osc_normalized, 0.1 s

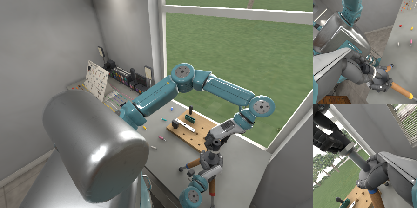R 421 228 233, 8 99 -9, 100 -9 -3, 35, tips 16 21 124, 24 75 124, 6 68 124. L 422 201 342, 0 0 -100, 98 21 0, 29, tips 15 -27 124, 24 -70 125, 6 -72 125. Base. Camera 215 -142 863, -4 76 -65, 100 0 -6

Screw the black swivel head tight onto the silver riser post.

[0.000, 0.000, 0.000, 0.000, 0.000, 0.000, 0.57, 0.000, 0.000, 0.000, 0.000, 0.000, 0.000, 0.000, 0.000, 0.000, -0.001, -0.004, -0.006, 0.001, 0.000, -0.028, 0.70, 0.001, -0.019, -0.013, -0.005, 0.012, -0.006, 0.001, 0.006, -0.006, 0.000, 0.000, 0.000]
